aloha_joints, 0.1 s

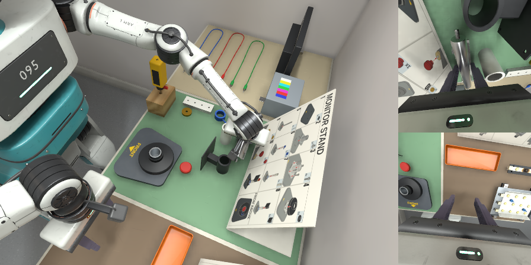R joints 118 49 -112 121 -75 81 -109, 380 -200 178, 0 0 -100, -8 -100 0, 62. L joints 84 8 -110 38 78 -86 -59, 624 266 26, 3 48 -88, -100 6 0, 38. Torso joints 362. Base. Camera 607 -271 770, -16 55 -82, 94 33 4
[1.458, 0.139, -1.926, 0.664, 1.354, -1.498, -1.030, 0.30, 2.064, 0.863, -1.961, 2.111, -1.306, 1.408, -1.901, 0.48, 0.362, 0.000, 0.000, 0.000]

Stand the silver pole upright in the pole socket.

[1.458, 0.136, -1.947, 0.661, 1.371, -1.484, -1.027, 0.30, 2.062, 0.863, -1.962, 2.111, -1.308, 1.406, -1.900, 0.48, 0.363, 0.000, 0.000, 0.000]
